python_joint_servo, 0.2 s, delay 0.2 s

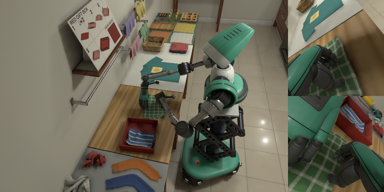R joints 65 3 -51 45 77 -78 -72, 563 37 24, -1 -1 -100, -15 99 -1, 44, tips 15 18 124, 21 76 126, 4 76 126, -12 77 122, -28 79 109. L joints 50 36 -60 103 70 -62 -27, 439 13 24, -1 0 -100, -20 98 1, 43, tips 15 -18 124, 21 -76 125, 4 -76 125, -12 -77 122, -28 -79 109. Torso joints 257. Base. Camera 195 1247 1303, 22 -70 -68, -97 -25 -6
right.servo_j([1.140, 0.049, -0.888, 0.782, 1.352, -1.354, -1.254])
right.gripper.move(0.044)
right.move_thumb(0.015, 0.018, 0.124)
right.move_index(0.021, 0.076, 0.126)
right.move_middle(0.004, 0.076, 0.126)
right.move_ring(-0.012, 0.077, 0.122)
right.move_little(-0.028, 0.079, 0.109)
left.servo_j([0.873, 0.629, -1.053, 1.792, 1.229, -1.089, -0.465])
left.gripper.move(0.043)
left.move_thumb(0.015, -0.018, 0.124)
left.move_index(0.021, -0.076, 0.125)
left.move_middle(0.004, -0.076, 0.125)
left.move_ring(-0.012, -0.077, 0.122)
left.move_little(-0.028, -0.079, 0.109)
torso.move(0.257)
base.move(0.000, 0.000, 0.000)

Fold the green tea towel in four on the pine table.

right.servo_j([1.138, 0.047, -0.888, 0.776, 1.351, -1.349, -1.259])
right.move_thumb(0.015, 0.017, 0.124)
left.servo_j([0.870, 0.628, -1.055, 1.787, 1.226, -1.085, -0.469])
left.gripper.move(0.044)
left.move_thumb(0.015, -0.017, 0.124)
